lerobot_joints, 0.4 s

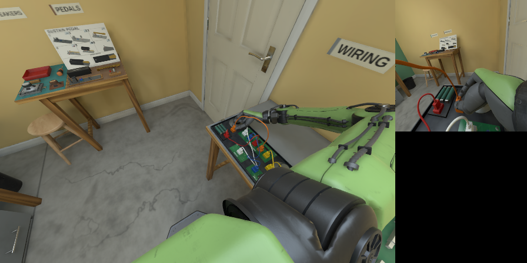R joints -39 88 82 41 121, 419 -432 42, 9 71 -70, 100 -4 8, 2, tips 17 36 124, 16 60 126, 7 45 62, -10 43 55. Torso joints 622. Base. Head -29 52. Camera 115 -36 569, 55 -30 -78, -48 -88 0
{"j1.pos": -38.7, "j2.pos": 87.7, "j3.pos": 82.2, "j4.pos": 40.7, "j5.pos": 120.6, "grip.pos": 2, "thumb_x.pos": 16.6, "thumb_y.pos": 36.0, "thumb_z.pos": 124.5, "index_x.pos": 16.2, "index_y.pos": 60.5, "index_z.pos": 126.1, "middle_x.pos": 6.5, "middle_y.pos": 44.8, "middle_z.pos": 62.4, "ring_x.pos": -9.9, "ring_y.pos": 43.3, "ring_z.pos": 55.5, "t1.pos": 622.1, "forward.pos": 0.0, "left.pos": 0.0, "turn_left.pos": 0.0, "pan.pos": -28.6, "tilt.pos": 51.5}

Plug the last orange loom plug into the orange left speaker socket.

{"j1.pos": -39.1, "j2.pos": 87.4, "j3.pos": 82.4, "j4.pos": 39.8, "j5.pos": 120.2, "grip.pos": 0, "thumb_x.pos": 17.0, "thumb_y.pos": 62.0, "thumb_z.pos": 113.5, "index_x.pos": 20.3, "index_y.pos": 32.9, "index_z.pos": 114.3, "middle_x.pos": 6.5, "middle_y.pos": 44.9, "middle_z.pos": 62.4, "ring_x.pos": -9.9, "ring_y.pos": 42.9, "ring_z.pos": 55.9, "t1.pos": 621.8, "forward.pos": 0.0, "left.pos": 0.0, "turn_left.pos": 0.0, "pan.pos": -28.6, "tilt.pos": 51.5}
